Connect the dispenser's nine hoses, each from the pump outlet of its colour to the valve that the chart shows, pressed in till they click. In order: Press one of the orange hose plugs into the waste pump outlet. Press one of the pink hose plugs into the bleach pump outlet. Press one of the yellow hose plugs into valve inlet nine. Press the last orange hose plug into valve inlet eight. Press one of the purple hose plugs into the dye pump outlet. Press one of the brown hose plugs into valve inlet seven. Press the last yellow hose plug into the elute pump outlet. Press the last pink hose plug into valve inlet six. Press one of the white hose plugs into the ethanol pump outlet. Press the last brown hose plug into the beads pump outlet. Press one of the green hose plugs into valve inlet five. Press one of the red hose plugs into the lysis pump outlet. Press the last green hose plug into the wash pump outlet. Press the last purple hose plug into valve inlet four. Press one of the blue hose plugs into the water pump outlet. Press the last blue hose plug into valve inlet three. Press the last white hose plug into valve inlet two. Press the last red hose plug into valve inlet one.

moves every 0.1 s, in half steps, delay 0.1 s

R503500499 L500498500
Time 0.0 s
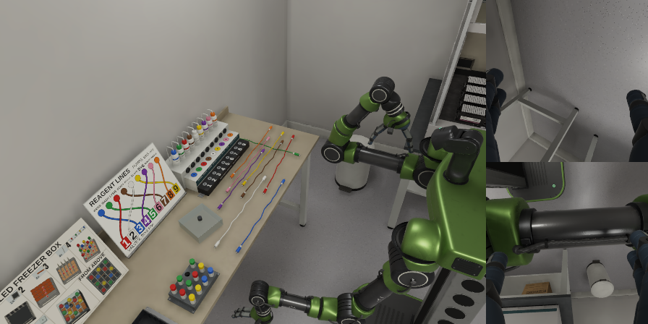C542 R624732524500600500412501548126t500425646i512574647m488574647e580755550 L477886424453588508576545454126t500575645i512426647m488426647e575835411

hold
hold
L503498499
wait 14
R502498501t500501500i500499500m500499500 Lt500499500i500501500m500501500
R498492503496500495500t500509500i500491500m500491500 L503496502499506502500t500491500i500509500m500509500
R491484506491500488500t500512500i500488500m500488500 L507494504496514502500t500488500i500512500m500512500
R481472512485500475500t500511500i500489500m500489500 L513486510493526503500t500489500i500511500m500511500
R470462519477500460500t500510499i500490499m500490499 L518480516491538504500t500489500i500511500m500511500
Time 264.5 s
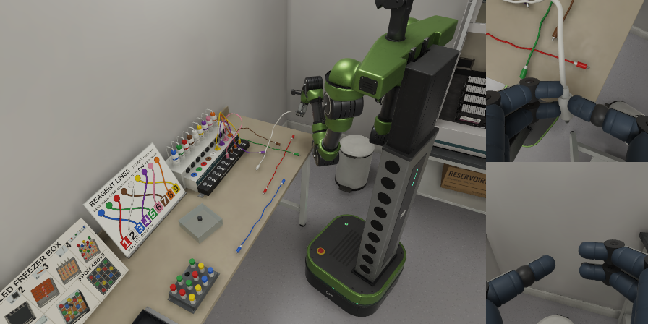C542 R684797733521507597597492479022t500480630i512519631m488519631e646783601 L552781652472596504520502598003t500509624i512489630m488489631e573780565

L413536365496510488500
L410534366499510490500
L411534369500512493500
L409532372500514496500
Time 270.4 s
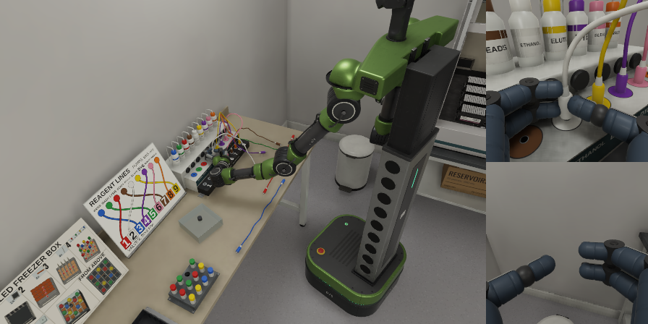C542 R684797733521506597597492479022t500480630i512519631m488519631e646783601 L436805619452502588587515547003t500509624i512489630m488488631e525768547

hold
L503518499
L503506499
L503498499
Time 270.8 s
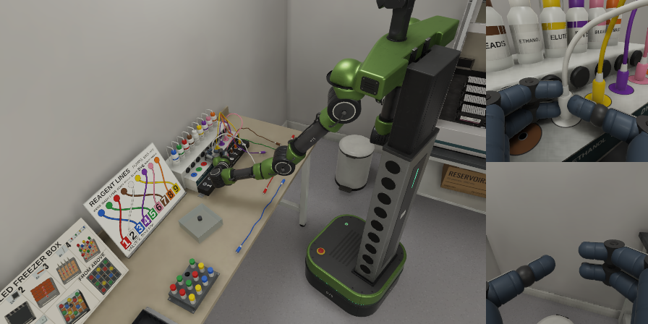C542 R684797733521506597597492479022t500480630i512519631m488519631e646783601 L436806619452503588587515547003t500509624i512488630m488488631e524767547

L503494499
L503494499
L503494499
hold
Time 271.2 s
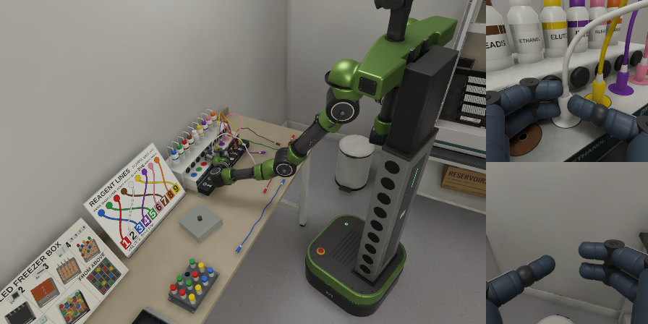C542 R683797733521506597597492479022t500480630i512519631m488519631e646783601 L436806619452504588587514547003t500509624i512489630m488488631e526769547

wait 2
Lt500486491i500515490m500516489
Lt500495498i500507495m500507495
Lt500507503i500496499m500497498
Lt500511505i500492500m500493500
Lt500512505i500492500m500492500
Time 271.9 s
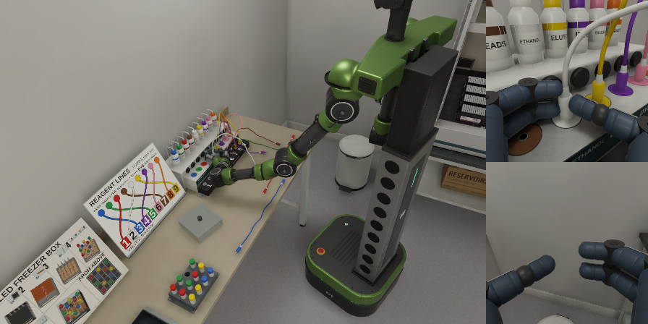C542 R684797733521506597597492479022t500480630i512519631m488519631e646783601 L436805619452504588587514547008t500512626i512487630m488487630e526769547

L503498499t500509504
Lt500503501i500498500m500497500
hold
L504498498t500498499m500501500
L506496494
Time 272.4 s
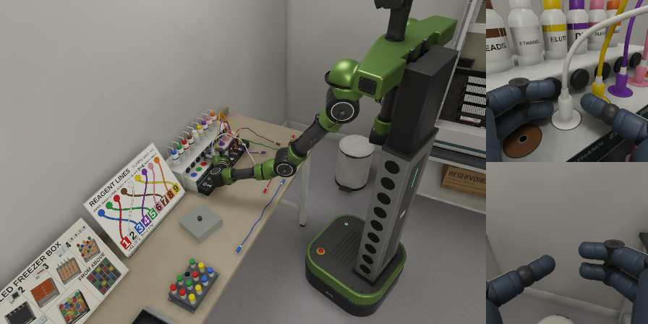C542 R684797733521506597597492479022t500480630i512519631m488519631e646783601 L436805619452504588587514547024t500522630i512480630m488480631e526769547

L509492485t500499500
L511486474
L516474458
L520460444
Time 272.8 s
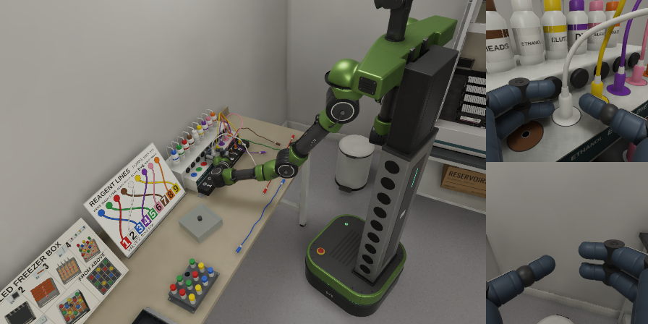C542 R684797733521506597597492479022t500480630i512519631m488519631e646783601 L437804617452504588587514547022t500520630i512480630m488481631e528770546

L524448430
L527436421
L532434424497502498500
L541438436492502493500
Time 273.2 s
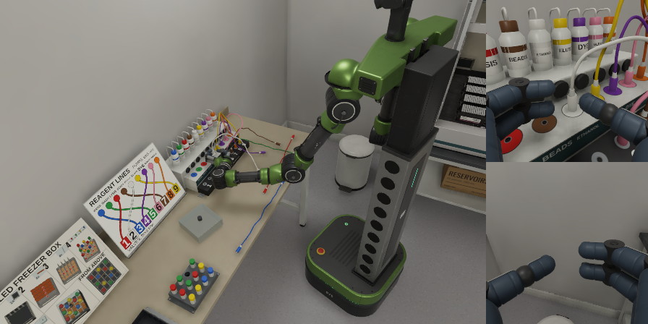C542 R684797733521506597597492479022t500480630i512519631m488519631e646783601 L440797607452504587587514547022t500520630i512480630m488481631e535774541

L551450463485502486500
L562464493477502479500
L576480530468502471500
L589494558460500462500
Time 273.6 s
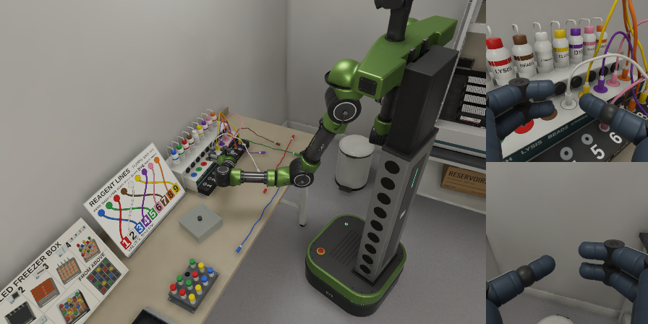C542 R684797733521506597597492479022t500480630i512519631m488519631e646783601 L447789600453513587588511546022t500520630i512480630m488481631e544778539

L599504579454498456500
L608510589450494451500
L613514595448492450500
L617518597447490449500
